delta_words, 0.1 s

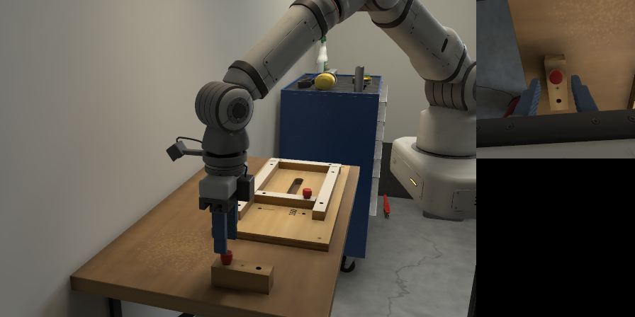R -21 357 693, 0 100 0, 31 0 95, 42. Base. Camera 439, 0 30 95, 100 0 0

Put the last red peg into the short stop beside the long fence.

R down 20 tipaway 0 B500500500
